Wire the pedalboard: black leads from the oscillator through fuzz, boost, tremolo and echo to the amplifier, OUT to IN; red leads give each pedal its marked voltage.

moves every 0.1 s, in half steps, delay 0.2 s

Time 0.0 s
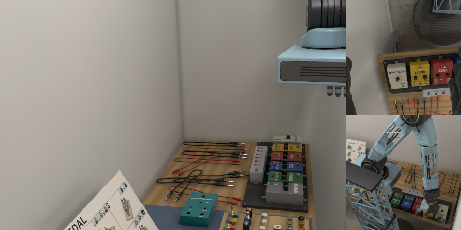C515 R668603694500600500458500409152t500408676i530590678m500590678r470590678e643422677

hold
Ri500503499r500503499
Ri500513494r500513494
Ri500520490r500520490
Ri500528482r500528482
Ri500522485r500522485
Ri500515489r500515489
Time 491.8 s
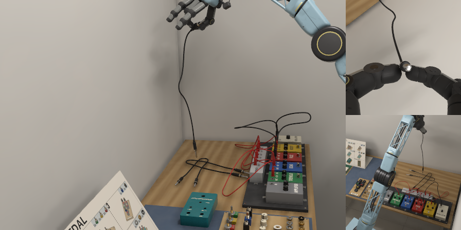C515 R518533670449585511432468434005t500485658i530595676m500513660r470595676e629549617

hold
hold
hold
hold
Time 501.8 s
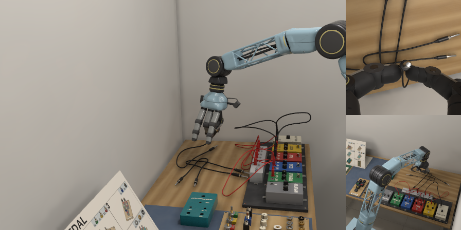C515 R533643670487599491452485413005t500485658i530595677m500513660r470595676e633544612

R499564435496492495500
R500568444498492494500
R499570457498494496500
R497566473497496499500
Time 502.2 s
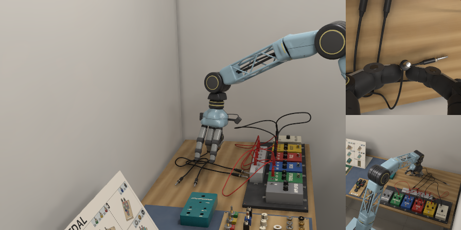C515 R534656655491599487459485410005t500485658i530595677m500513660r470595676e631544609

R499554487
R500540494500500500500
R499518498
R500504500
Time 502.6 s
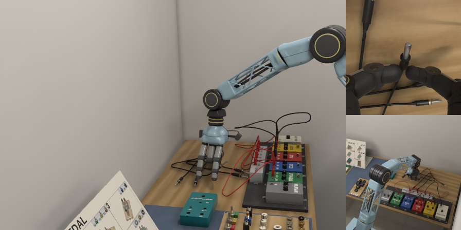C515 R533671648494599486461484409005t500485658i530595677m500513660r470595676e626547609

hold
hold
Re497502493
Re492502486
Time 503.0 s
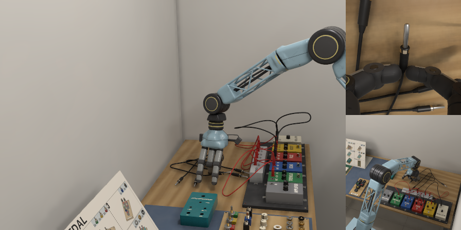C515 R533673648494599486461485409005t500485658i530595677m500513660r470595676e626548610

Re490500482
Re488500481
Re488502481
R503494503503498503500
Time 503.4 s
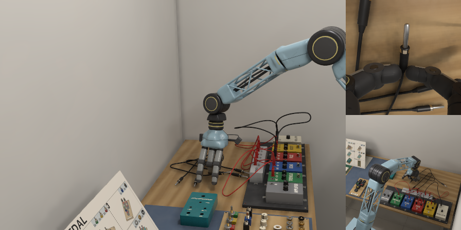C515 R533673648494599486461484409005t500485658i530595677m500513660r470595676e624548607

R511480515508496510500
R521462530514494518500
R533450543519494529500
R539448547521492535500
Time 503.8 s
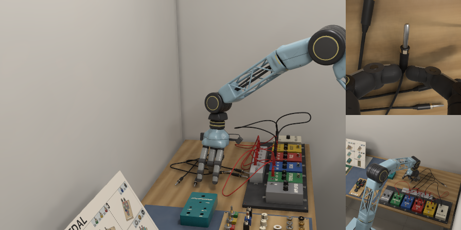C515 R534672649491599488463486408005t500485658i530595677m500513660r470595676e626546604

R545460546520494537500
R545476542517496536500
R544486532513498531500
R539494525511500526500e556480505
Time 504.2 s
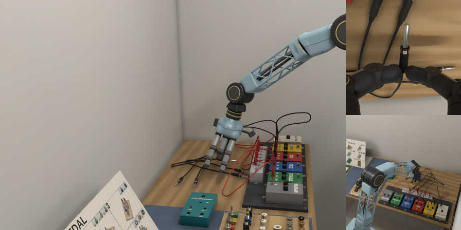C515 R541662659467594501471491405005t500485658i530595677m500513660r470595676e644535603

R535500522510500524500e546486507
R539506516508500520500e545488514
R545516509505500513500e540492518
R541518500503498507500e528496510
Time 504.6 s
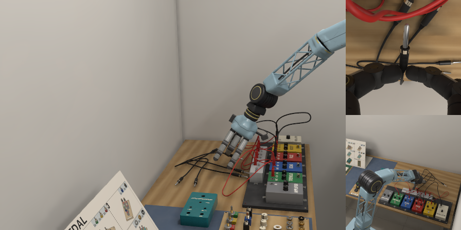C515 R549660665448585509473494404005t500485658i530595677m500513660r470595676e658530604

R531510496e516496498
R521498493
R517490495
R516482498
